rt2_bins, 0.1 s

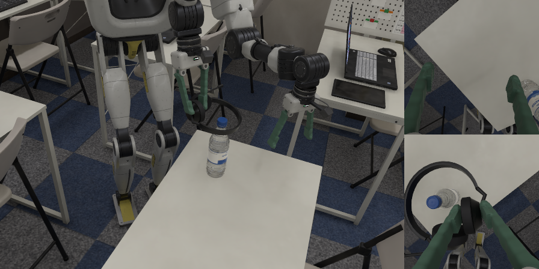R 555 6 280, 27 6 -96, 26 -97 1, 30. L 642 303 156, 0 0 -100, 0 -100 0, 124. Camera 1337 -370 846, -71 37 -61, 40 91 8

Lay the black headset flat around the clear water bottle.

0 126 130 124 129 128 130 255 128 128 128 128 128 128 0
